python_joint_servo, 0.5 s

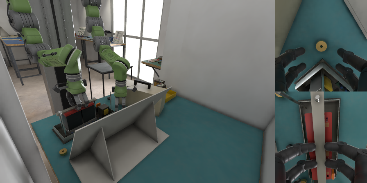R joints -9 2 19 83 133 130 -41, 482 -137 112, 0 0 -100, -100 -5 0, 13, tips 18 -16 130, 18 13 130, -18 14 130, -18 -15 130. L joints -14 16 23 45 149 101 -59, 547 77 49, 0 0 -100, 74 -67 0, 63, tips 18 39 146, 18 -40 146, -18 -40 146, -18 40 146. Torso joints 833. Base. Camera 1054 -349 494, -59 67 -45, 72 69 7
right.servo_j([-0.150, 0.033, 0.332, 1.446, 2.316, 2.276, -0.723])
right.gripper.move(0.013)
right.move_thumb(0.018, -0.016, 0.130)
right.move_index(0.018, 0.013, 0.130)
right.move_middle(-0.018, 0.014, 0.130)
right.move_ring(-0.018, -0.015, 0.130)
left.servo_j([-0.251, 0.280, 0.401, 0.787, 2.599, 1.762, -1.031])
left.gripper.move(0.063)
left.move_thumb(0.018, 0.039, 0.146)
left.move_index(0.018, -0.040, 0.146)
left.move_middle(-0.018, -0.040, 0.146)
left.move_ring(-0.018, 0.040, 0.146)
torso.move(0.833)
base.move(0.000, 0.000, 0.000)

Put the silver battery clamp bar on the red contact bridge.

right.servo_j([-0.152, 0.009, 0.406, 1.465, 2.230, 2.402, -0.808])
right.gripper.move(0.025)
right.move_thumb(0.018, -0.023, 0.130)
right.move_index(0.018, 0.022, 0.130)
right.move_middle(-0.018, 0.022, 0.130)
right.move_ring(-0.018, -0.022, 0.130)
left.servo_j([-0.252, 0.278, 0.402, 0.788, 2.598, 1.764, -1.032])
left.move_thumb(0.018, 0.040, 0.146)
